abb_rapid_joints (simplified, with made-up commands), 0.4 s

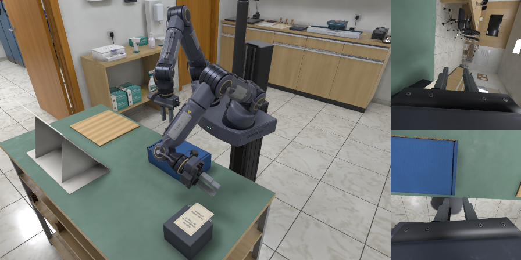R joints -43 39 -8 99 -14 55 21, 397 27 172, 0 0 -100, 42 -91 0, 30. L joints 8 56 -6 81 -79 94 -125, 460 481 135, -38 87 -31, -12 29 95, 32. Torso joints 576. Base. Camera 861 984 770, -46 -71 -53, -84 54 0
T_ROB_R: MoveAbsJ [-42.6,38.7,-7.5,99.1,-13.7,55.2,20.8], v10, fine, tool0;
T_ROB_R: g_MoveTo 30.4;
T_ROB_L: MoveAbsJ [8.5,55.9,-5.7,81.2,-79.4,93.9,-125.2], v10, fine, tool0;
T_ROB_L: g_MoveTo 32.3;
Set_torso [575.6];
Set_base [0.0,0.0,0.0];

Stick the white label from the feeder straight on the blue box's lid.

T_ROB_R: MoveAbsJ [-42.7,38.8,-7.5,99.1,-13.7,55.2,20.9], v200, fine, tool0;
T_ROB_L: MoveAbsJ [8.5,55.8,-5.7,81.3,-79.5,93.8,-125.2], v300, fine, tool0;
Set_base [4.2,-16.5,-7.2];
